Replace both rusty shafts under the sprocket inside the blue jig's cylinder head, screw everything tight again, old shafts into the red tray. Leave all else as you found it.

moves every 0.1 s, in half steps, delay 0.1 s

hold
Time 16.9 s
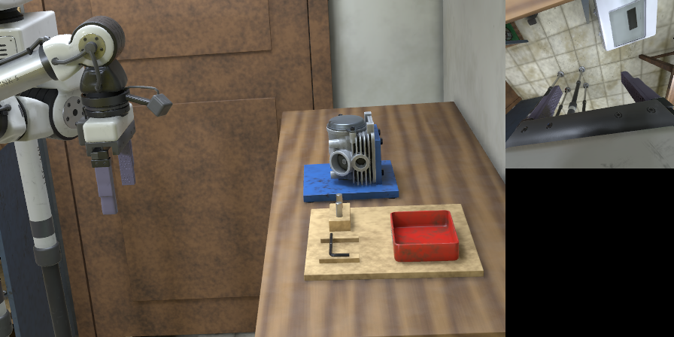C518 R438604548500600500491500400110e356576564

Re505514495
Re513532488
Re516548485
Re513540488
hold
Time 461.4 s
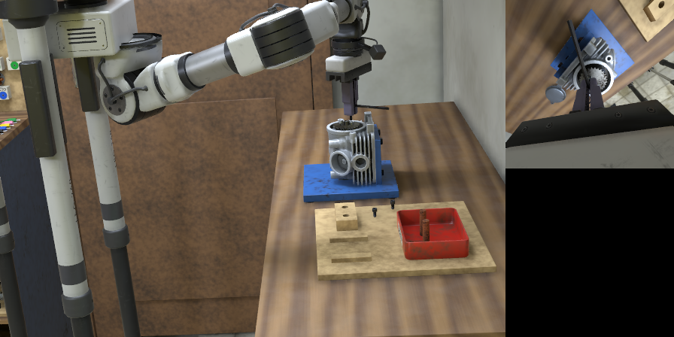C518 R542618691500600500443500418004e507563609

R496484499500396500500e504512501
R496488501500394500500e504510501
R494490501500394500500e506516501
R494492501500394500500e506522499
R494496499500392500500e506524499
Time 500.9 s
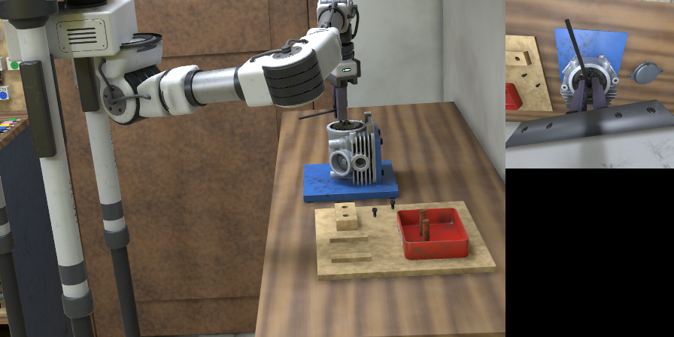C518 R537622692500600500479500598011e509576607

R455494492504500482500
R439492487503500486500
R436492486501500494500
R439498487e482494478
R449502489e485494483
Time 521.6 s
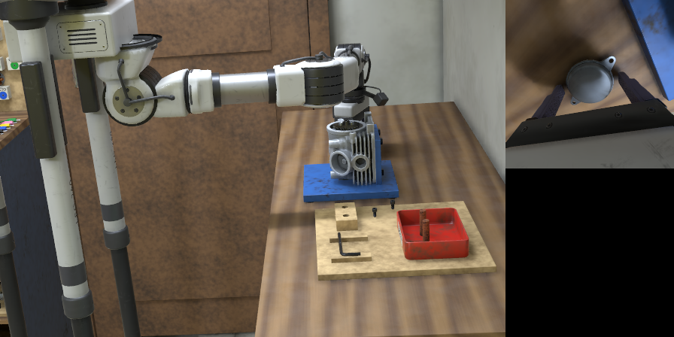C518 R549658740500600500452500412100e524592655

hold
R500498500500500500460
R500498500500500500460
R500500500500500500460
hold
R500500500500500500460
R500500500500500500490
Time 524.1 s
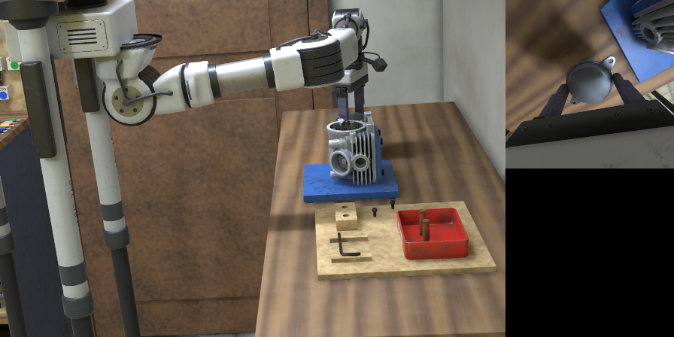C518 R548632735500600500452500413084e522576648

R487418426500502502500e486460433
R484436413500502502500e481468420
R482452402e476478413
R482474394498504500500e470490403
R483490392e466500403
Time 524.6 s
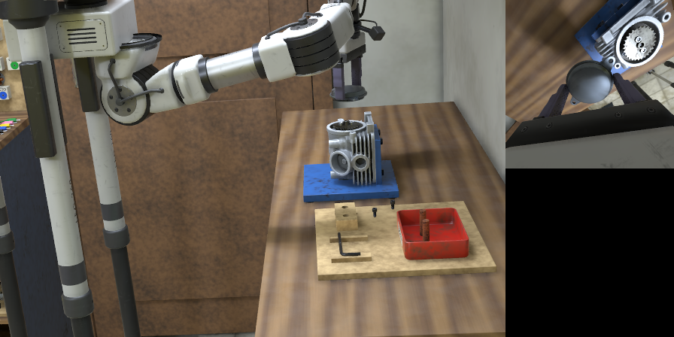C518 R544614716500600500450500413084e518569631

R483506406500504502500e467510415
R485514427e471512434
R490516451
R496514471
R499512485
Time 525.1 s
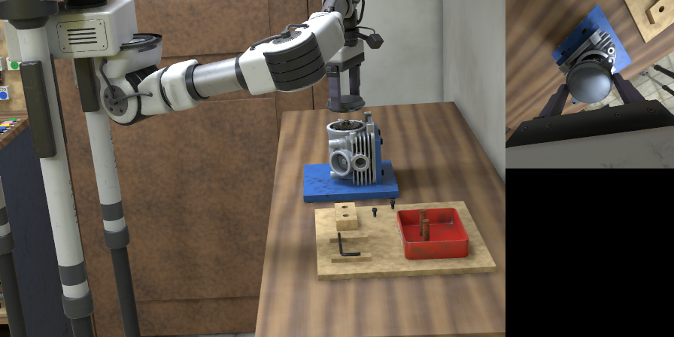C518 R540615694500600500448500415084e510571611

R499510494
hold
hold
R500500500
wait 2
R500510498500502500500
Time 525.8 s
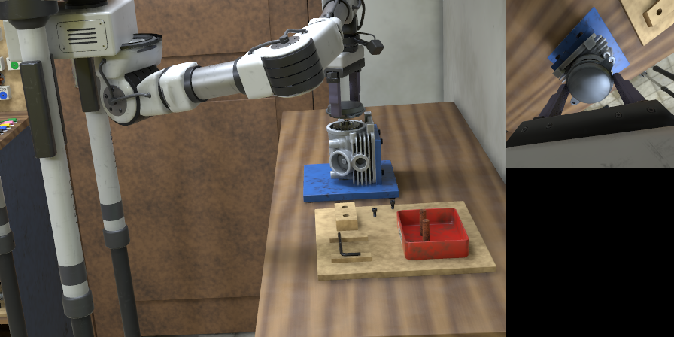C518 R540617692499600500448499415084e509572609

R500522498
R500524500
R500520500
R500514500
hold
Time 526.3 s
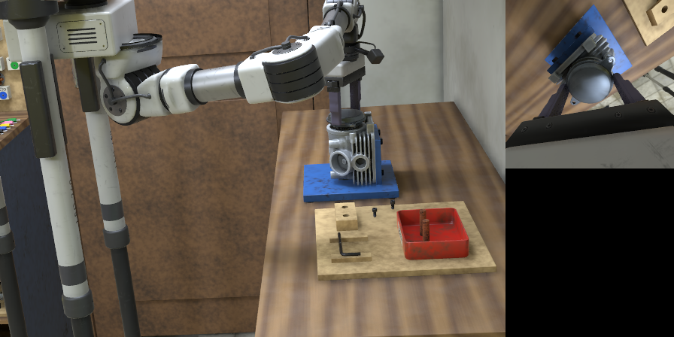C518 R540623691499600500447499415084e510575608

R500502500
hold
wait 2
R500500500498500498500
R500502500
hold
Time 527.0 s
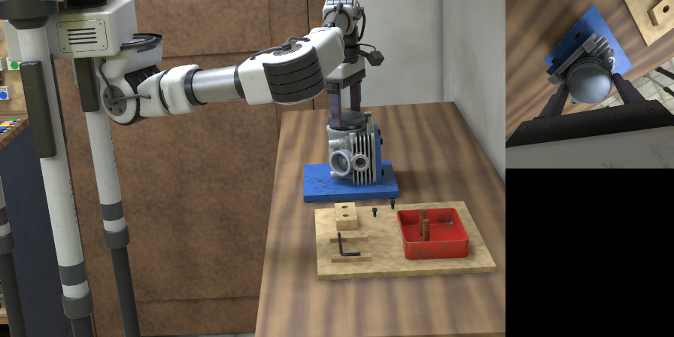C518 R540623691500600499447499415084e510575608

R500504500
R500504500
hold
R500500500
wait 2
R500502500
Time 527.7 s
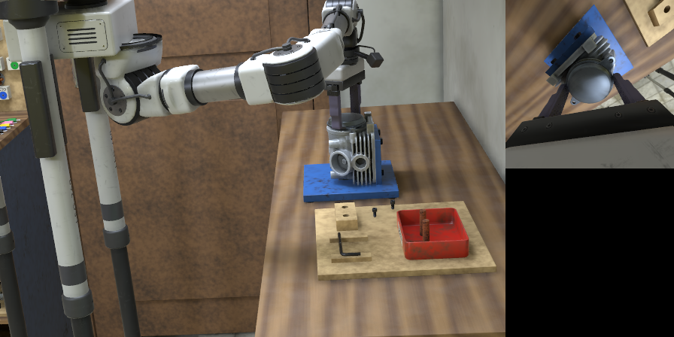C518 R540624691500600499447499415084e510576608

R500504500
R500506500
R500504500
hold
hold
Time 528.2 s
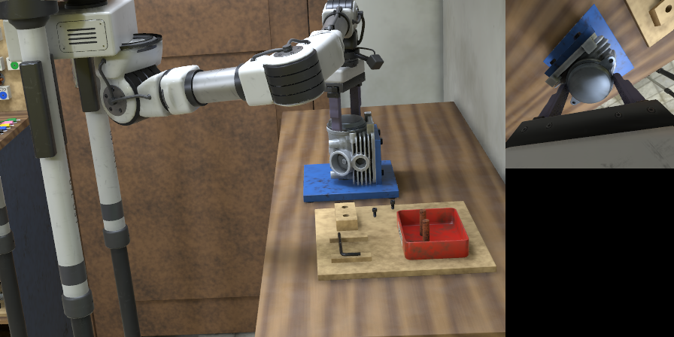C518 R540625691500600499447499415084e510576608

R500502500500498500510
R500502500500498500505
R500500500500500500500
R500500500
R500498500
R500494500
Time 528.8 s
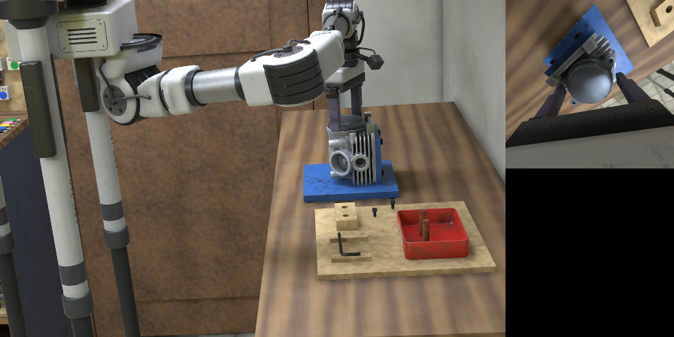C518 R540625691500600499447499415094e510576608

R500492500
hold
hold
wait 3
R500500500500500500460
R500500500500500500460
